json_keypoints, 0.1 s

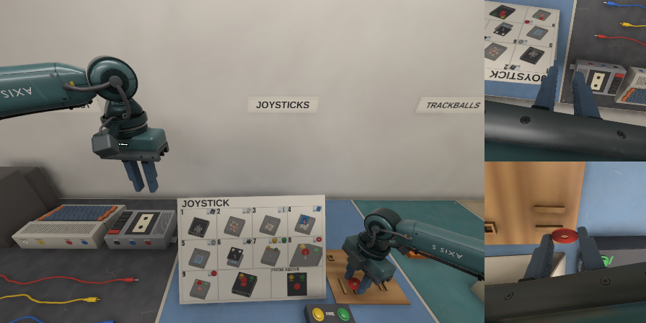R 407 -316 65, -13 8 -99, -95 -29 10, 33. L 442 203 379, 0 1 -100, 9 100 1, 21. Base. Camera 119 0 629, 86 0 -51, 0 -100 0
{"right": {"points": [422.6, -325.8, 183.7, 431.8, -308.1, 62.5, 381.8, -323.5, 67.9]}, "left": {"points": [442.1, 201.9, 499.2, 443.8, 223.0, 379.3, 440.3, 182.6, 379.0]}, "base": [0.0, 0.0, 0.000]}

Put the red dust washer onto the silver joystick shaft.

{"right": {"points": [380.8, -315.5, 205.7, 377.5, -281.9, 87.8, 336.7, -311.9, 91.3]}, "left": {"points": [442.0, 201.8, 499.5, 443.8, 222.9, 379.6, 440.2, 182.5, 379.3]}}
